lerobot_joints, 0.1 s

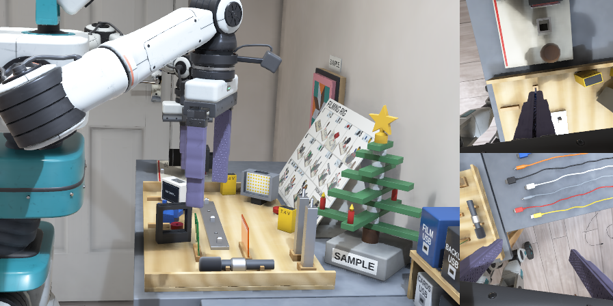R joints 133 82 -105 117 -72 111 -117, 330 -390 253, 0 0 -100, -42 -91 0, 128. L joints 111 70 -116 117 -86 81 -48, 393 330 95, 1 0 -100, 100 -5 1, 2. Torso joints 386. Base. Camera 168 -1322 535, 20 95 -24, 98 -19 5
{"right_j1.pos": 132.5, "right_j2.pos": 82.0, "right_j3.pos": -105.3, "right_j4.pos": 117.4, "right_j5.pos": -71.8, "right_j6.pos": 110.9, "right_j7.pos": -117.0, "right_grip.pos": 100, "left_j1.pos": 111.3, "left_j2.pos": 70.2, "left_j3.pos": -116.1, "left_j4.pos": 117.1, "left_j5.pos": -86.5, "left_j6.pos": 81.1, "left_j7.pos": -48.1, "left_grip.pos": 2, "t1.pos": 386.0, "forward.pos": 0.0, "left.pos": 0.0, "turn_left.pos": 0.0}

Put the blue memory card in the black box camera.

{"right_j1.pos": 132.6, "right_j2.pos": 81.9, "right_j3.pos": -105.3, "right_j4.pos": 117.4, "right_j5.pos": -71.8, "right_j6.pos": 111.0, "right_j7.pos": -117.0, "right_grip.pos": 100, "left_j1.pos": 118.6, "left_j2.pos": 72.9, "left_j3.pos": -115.6, "left_j4.pos": 112.7, "left_j5.pos": -81.7, "left_j6.pos": 88.6, "left_j7.pos": -55.2, "left_grip.pos": 0, "t1.pos": 385.4, "forward.pos": 0.0, "left.pos": 0.0, "turn_left.pos": 0.0}
